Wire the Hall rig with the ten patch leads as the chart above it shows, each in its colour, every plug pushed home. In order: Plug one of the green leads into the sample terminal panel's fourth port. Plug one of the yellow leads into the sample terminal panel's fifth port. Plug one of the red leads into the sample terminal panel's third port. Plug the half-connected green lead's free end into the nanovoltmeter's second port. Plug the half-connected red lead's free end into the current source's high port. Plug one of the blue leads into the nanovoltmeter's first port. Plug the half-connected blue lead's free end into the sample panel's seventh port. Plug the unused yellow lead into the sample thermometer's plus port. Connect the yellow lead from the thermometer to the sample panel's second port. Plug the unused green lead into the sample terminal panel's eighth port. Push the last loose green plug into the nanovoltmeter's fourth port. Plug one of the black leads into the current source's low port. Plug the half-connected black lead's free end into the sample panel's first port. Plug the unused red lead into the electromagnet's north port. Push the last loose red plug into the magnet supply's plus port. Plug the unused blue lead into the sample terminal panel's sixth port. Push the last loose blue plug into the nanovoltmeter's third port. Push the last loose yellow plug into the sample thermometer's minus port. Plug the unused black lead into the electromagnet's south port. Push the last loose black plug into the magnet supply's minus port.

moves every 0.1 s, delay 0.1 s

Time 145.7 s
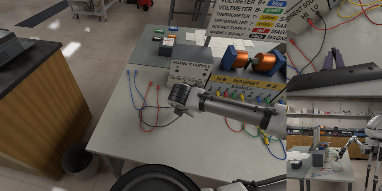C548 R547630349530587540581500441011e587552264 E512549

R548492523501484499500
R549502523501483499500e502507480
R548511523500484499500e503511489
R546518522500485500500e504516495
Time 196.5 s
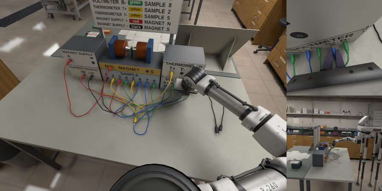C548 R550639384504586550598507481012e588584274 E512549

R503500514e497496511
R503500513e498496508
R502500508e499500503
R501500504e500503499
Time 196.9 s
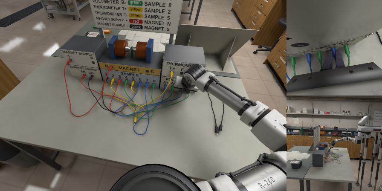C548 R550639387503587549598507481012e588582278 E512549

R500500500
R500499499
R500499499501500500510
hold
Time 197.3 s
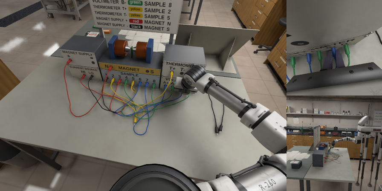C548 R550639386504586551598507481012e588583276 E512549

hold
hold
hold
hold
hold
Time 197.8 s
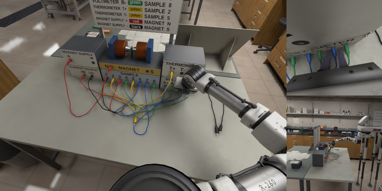C548 R550639386504586551598507481022e588583276 E512549

hold
R499488490
R497477480500498500500
R494475471500486499500
R491483467499473499500e508489463
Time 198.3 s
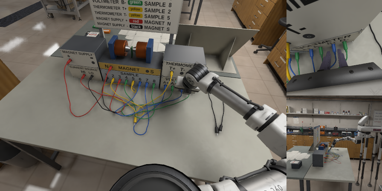C548 R549633381503586551598507483022e589581273 E512549

R490489464499466500500
R489490462500464500500
R487491461500464500500
R486492461500464499500
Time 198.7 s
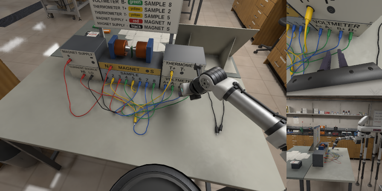C548 R545628367481586547596506528022e591578258 E512549

R483493464499464500500e500507481
R480494468499463500500e500507490
R476494473500463500500e499507503
R472495478500464500500e500507510
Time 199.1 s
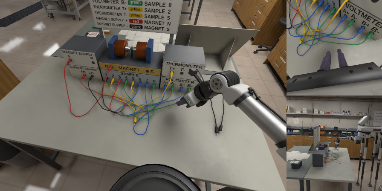C548 R538625353462586533571505570022e592582249 E512549

R471497483500464500500
R472497488500464500500
R471498491500464500500
R469499494500465500500e496500539
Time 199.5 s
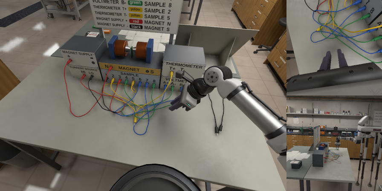C548 R527624346451586511528503596022e591585256 E512549

R467499496500465500500
R466499499500465500500
R465500501501464500500e486500552
R465501502501464500500e483498552
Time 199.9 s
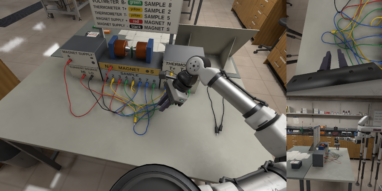C548 R514623345451586487480503598022e589585273 E512549

R467501502501465500500e479497552
R469502501500465500500e476500550
R473504501500465500500e474500547
R475506500500465501500e473501542
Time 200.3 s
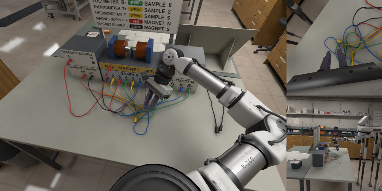C548 R501624345463586466435502576022e581585294 E512549

R476509499501465501500e472498539
R476511497501466500500e472488536
R479517494500468500500e473484532
R484519493500471500500e479481524
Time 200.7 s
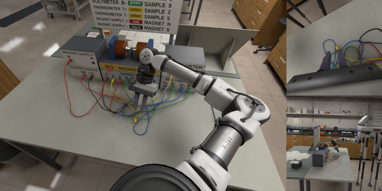C548 R491628345482587453407501537022e569584310 E512549

R492519492500477501500
R497514494500484501500e492497508
R500507496500492500500e497498503
R500503498501497500500
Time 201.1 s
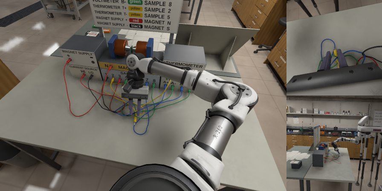C548 R488634342495586450400500508022e563579317 E512549

hold
hold
hold
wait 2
R499508496500500500496e500500499
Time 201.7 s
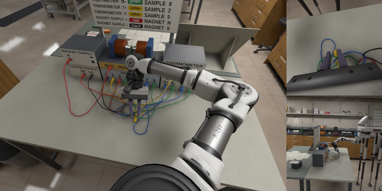C548 R488634342496587450400500507022e562578317 E512549

R499515492
R499520491
R499520494
R500516497
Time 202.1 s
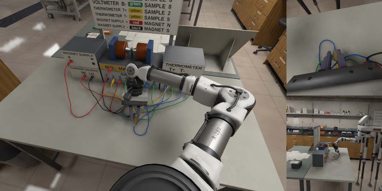C548 R487642339496587450400500507018e563582317 E512549

R500512498
R500507499
R500503500
R501501504
